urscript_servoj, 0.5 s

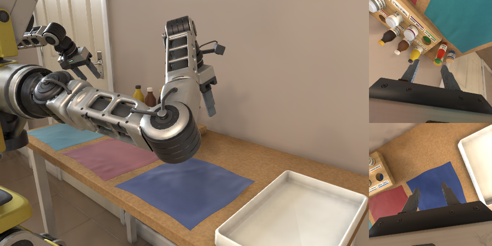R joints 129 99 -95 126 -91 108 48, 313 -438 203, 32 -14 -94, -41 -91 0, 54. L joints 109 46 -87 123 75 -84 -85, 461 131 214, 60 -8 -79, -21 95 -25, 55. Torso joints 332. Base. Camera -367 -769 426, 82 47 -33, 50 -87 0
servoj([2.2513, 1.7348, -1.6500, 2.1945, -1.5862, 1.8870, 0.8370]) # right
rq_move(130) # right
servoj([1.8976, 0.8023, -1.5124, 2.1394, 1.3058, -1.4704, -1.4852]) # left
rq_move(126) # left
set_torso([0.332])
set_base([0.000, 0.000, 0.0000])

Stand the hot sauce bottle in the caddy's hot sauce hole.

servoj([2.2522, 1.7330, -1.6490, 2.1936, -1.5853, 1.8886, 0.8378]) # right
servoj([1.8191, 0.8999, -1.6672, 2.1599, 1.0036, -1.2701, -1.7275]) # left
set_base([0.000, 0.000, 0.0001])
